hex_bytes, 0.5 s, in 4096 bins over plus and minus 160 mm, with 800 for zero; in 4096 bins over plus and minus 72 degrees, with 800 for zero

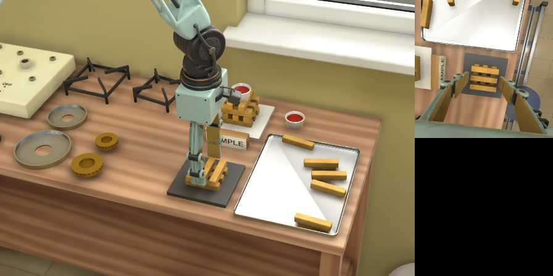R -49 1071 1258, 0 100 0, -35 0 -94, 94. Base. Camera 1131, -3 62 78, 100 4 0

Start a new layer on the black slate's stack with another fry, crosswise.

91672B6E67FA7FE71176C800800800
